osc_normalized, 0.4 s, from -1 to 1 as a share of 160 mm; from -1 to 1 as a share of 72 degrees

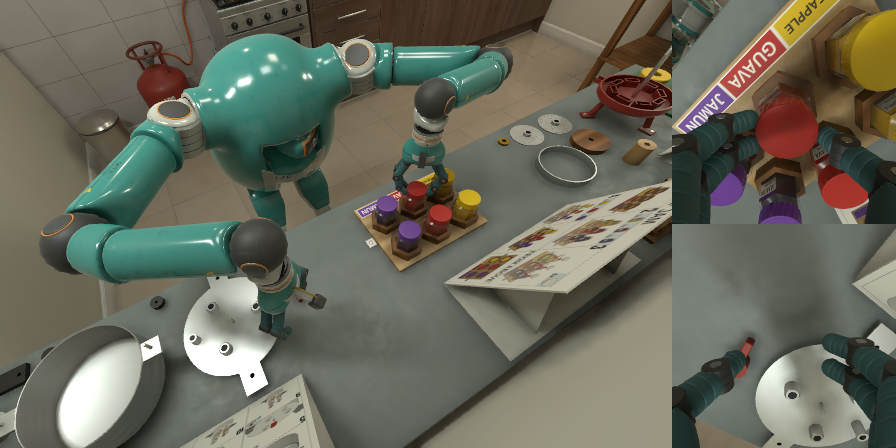R 534 -185 903, -1 0 -100, 61 -79 -1, 62, tips 0 -40 145, 12 38 146, -12 39 147. L 411 207 895, 4 -1 -100, 71 71 2, 45, tips 0 35 146, 12 -28 147, -12 -26 147. Base. Camera 767 -181 1464, -53 24 -82, 49 87 -6

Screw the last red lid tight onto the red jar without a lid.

[0.000, 0.000, 0.000, 0.000, 0.000, 0.000, 0.01, 0.000, 0.000, 0.000, 0.000, 0.000, 0.000, 0.000, 0.000, 0.000, -0.008, 0.000, -0.013, 0.014, -0.006, -0.441, 0.58, 0.000, -0.136, -0.038, 0.000, 0.111, -0.023, 0.000, 0.088, -0.028, 0.000, 0.000, 0.000]
